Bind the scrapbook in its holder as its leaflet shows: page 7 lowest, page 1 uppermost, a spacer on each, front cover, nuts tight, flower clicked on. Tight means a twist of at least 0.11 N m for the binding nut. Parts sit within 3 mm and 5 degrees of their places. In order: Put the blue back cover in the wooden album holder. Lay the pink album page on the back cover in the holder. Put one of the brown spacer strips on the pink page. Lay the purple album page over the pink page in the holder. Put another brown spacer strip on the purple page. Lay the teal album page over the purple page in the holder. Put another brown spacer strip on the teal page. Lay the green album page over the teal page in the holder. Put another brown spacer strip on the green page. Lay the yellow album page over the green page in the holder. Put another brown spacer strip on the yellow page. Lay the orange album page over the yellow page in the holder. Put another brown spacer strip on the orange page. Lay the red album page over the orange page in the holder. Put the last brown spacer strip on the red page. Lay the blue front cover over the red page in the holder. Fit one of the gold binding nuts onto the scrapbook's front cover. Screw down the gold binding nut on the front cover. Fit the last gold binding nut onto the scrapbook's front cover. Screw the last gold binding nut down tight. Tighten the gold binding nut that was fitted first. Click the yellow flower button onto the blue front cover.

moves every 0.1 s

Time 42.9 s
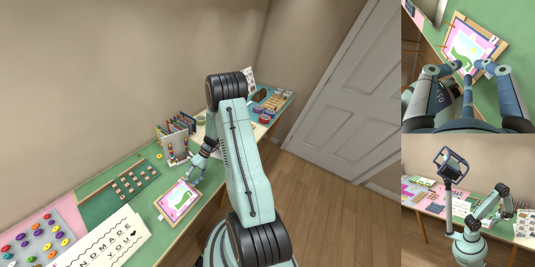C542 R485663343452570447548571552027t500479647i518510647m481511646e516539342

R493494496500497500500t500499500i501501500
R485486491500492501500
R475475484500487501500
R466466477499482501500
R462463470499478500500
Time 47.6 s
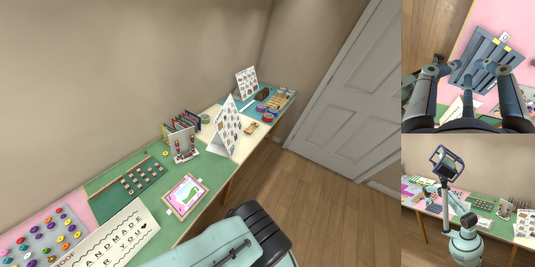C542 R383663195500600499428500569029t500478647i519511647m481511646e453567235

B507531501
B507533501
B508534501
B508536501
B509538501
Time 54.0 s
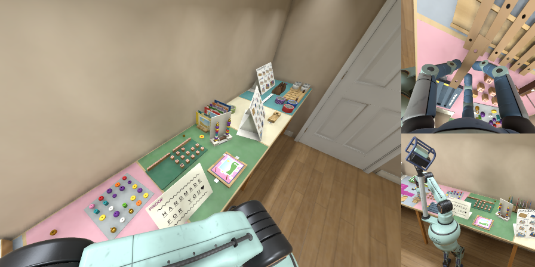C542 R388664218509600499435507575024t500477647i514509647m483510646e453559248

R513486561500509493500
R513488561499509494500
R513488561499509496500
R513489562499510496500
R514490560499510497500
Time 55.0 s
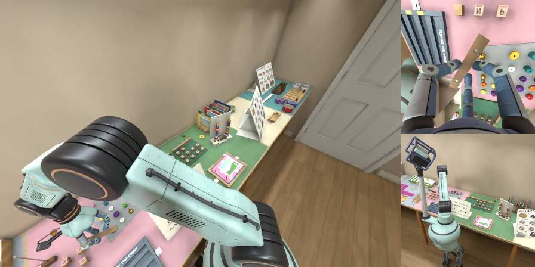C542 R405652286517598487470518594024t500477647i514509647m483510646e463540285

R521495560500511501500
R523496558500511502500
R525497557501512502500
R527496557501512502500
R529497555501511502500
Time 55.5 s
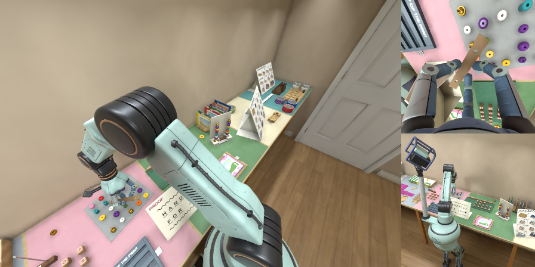C542 R417651315511598484488517598024t500477647i514509647m483510646e473534301

R532498554502511502500
R533499552503511502500
R536499551503511502500
R539500549503511502500
R542500547503511502500
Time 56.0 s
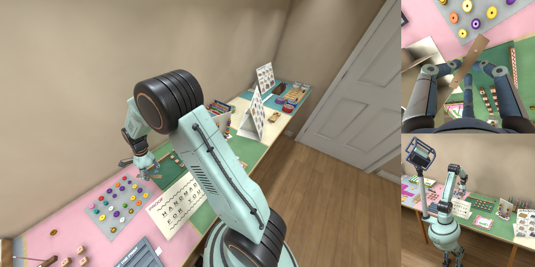C542 R438650345502599486510514599024t500477647i514509647m483510646e485530312

R544500545503511501500
R546501541504511501500
R549501539504511501500
R551501535504511501500
R553502531504511501500
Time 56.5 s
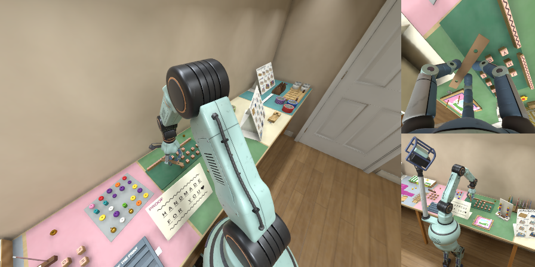C542 R464651366497600492530509595024t500477647i514509647m483510646e498527319

R556503527504511500500
R558503522504511499500
R560504517503511499500
R560504512503510499500
R562505506503510498500
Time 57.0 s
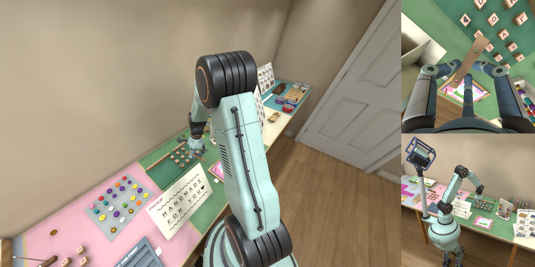C542 R495653377495600498549504587024t500477647i514509647m483510646e512524323

R561506498502510498500
R560507490501511498500
R558508484501510497500
R554509477500510497500
R547511472499509498500
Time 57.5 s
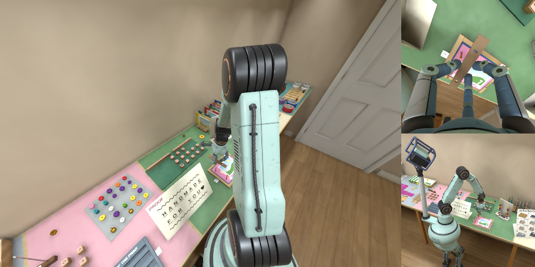C542 R526657369498600500565501576024t500477647i514509647m483510646e524521322

R534515476499506498500
R521518483499504498500i499497499m500498500
R509517491
R503513497
R500507499
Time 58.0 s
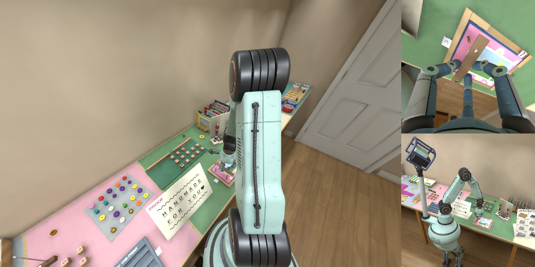C542 R535665362499600499568501573024t500476647i514509647m483510646e528523326

hold
hold
hold
R498500499
R495501498
R493502497
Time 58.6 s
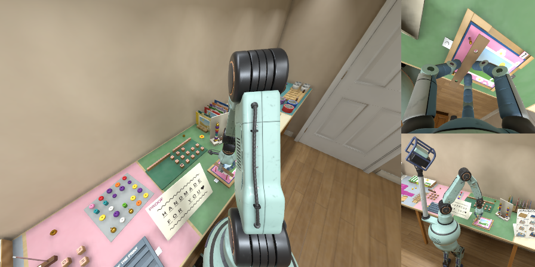C542 R533665362500600499568501573024t500476647i514509647m483510646e528523326

R492502496
R494503497
R496504498
R498505499
R500504500
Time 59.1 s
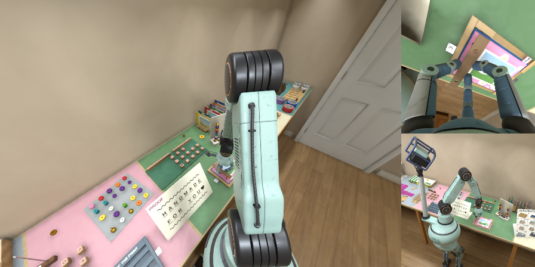C542 R531667361500600499569501573024t500476647i514509647m483510646e526524327

R500504500
R500503500
hold
hold
R500501500500501500500
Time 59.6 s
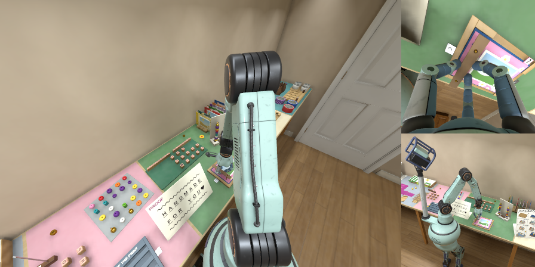C542 R531668361500600499569501573024t500476647i514509647m483510646e526525328

R501502500
R501505500
R500508500
R500512500
R500514500
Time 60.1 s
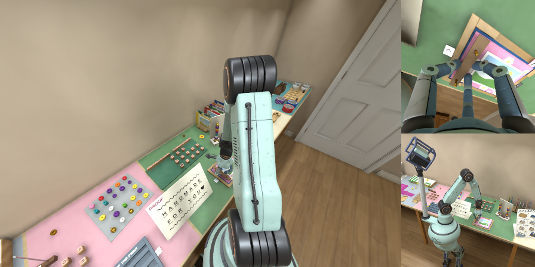C542 R531672361500600499569501572024t500476647i514509647m483510646e526527331

R500513500
R500511500
R500506500
hold
hold
Rt500502500i500499500m500499500
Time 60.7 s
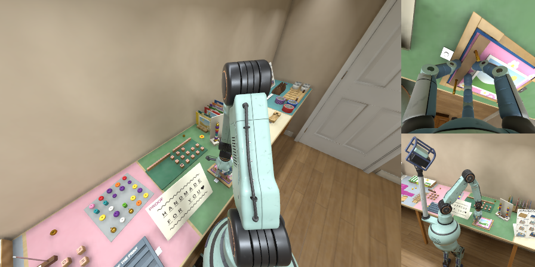C542 R531676361500600499569501572024t500476647i514509647m483510646e526530335

Rt500499500i499500500m501500500
Rt500498500i502501500m498501500
Rt500496500i504502500m496502500
Rt500496500
hold
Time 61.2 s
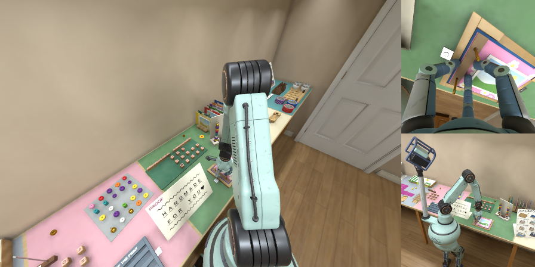C542 R531676361500600499569501572031t500473647i517511647m480511646e526530335

Rt500497500i502501500
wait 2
Rm499500500
R499498500t500501500
R499494500
R499486500t500503500i504502500m500501500
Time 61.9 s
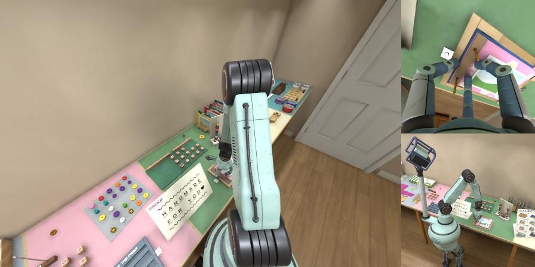C542 R531675361500600500569501572035t500471647i519512647m478512646e526530334

R499475500m499501500
R499467505i503501500
R498464513501500501500
R495464526503500502500i501500500
R493465538504500504500
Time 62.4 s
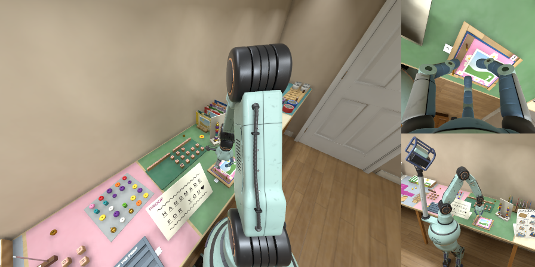C542 R529658367498600502569500572037t500474647i522513647m477513646e526520322

R490466544505500505500
R488465546505499505500
R487464545505499506500
R485464544505499507500
R484465543504498507500
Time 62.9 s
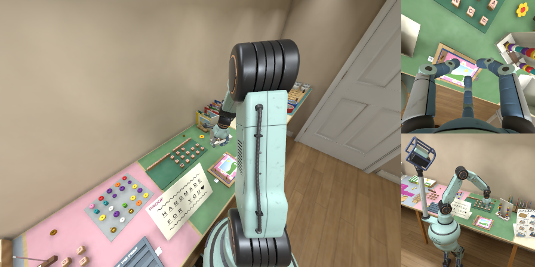C542 R522639391488599510568501573037t500474647i523513647m477513646e527519319

R482464545504498508500
R482466544504498509500
R481468544503498509500
R482470547503497510500
R484474549503497512500
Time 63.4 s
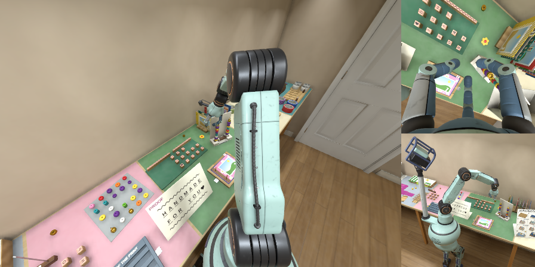C542 R512620416472595515564507576037t500474647i523513647m477513646e527524328

R489479550504498513500
R496485551504498513500
R502490544504499511500
R505495532504500508500
R504498517503500505500
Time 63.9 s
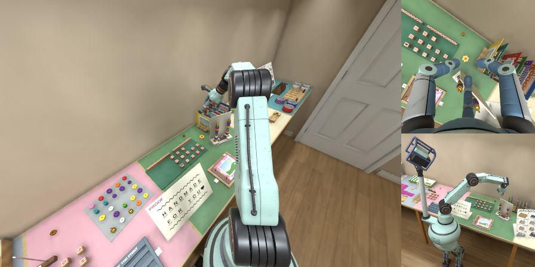C542 R509612439454587519560515579037t500474647i523513647m477513646e532538343

R502500506
hold
hold
hold
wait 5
B500496500
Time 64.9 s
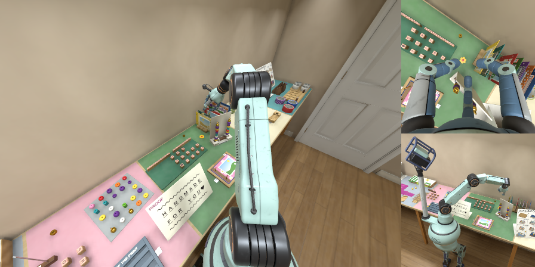C542 R510612441452585520560515579037t500474647i523513647m477513646e533539344

B500491500
R501501501 B500487500
B500483500
B500478499
B500474499
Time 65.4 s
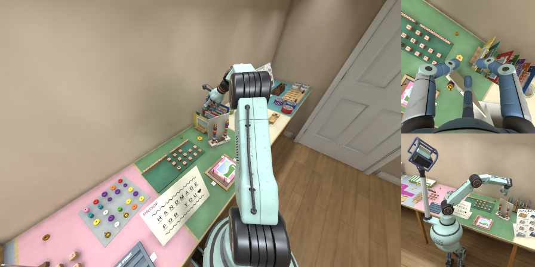C542 R510612441452585520560515579037t500474647i523513647m477513646e533539345

B500471499
B500469500
B500467500
B500465500
B500463499
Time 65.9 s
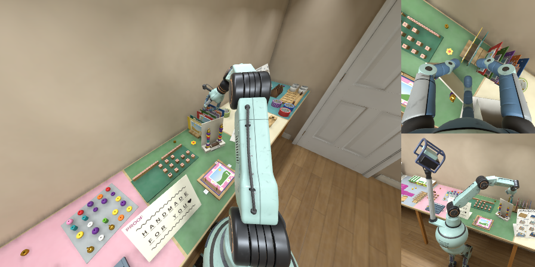C542 R510612441452585520560515579037t500474647i523513647m477513646e533539344

B500462499
B500462499
B500463499
B500464499
B500465500
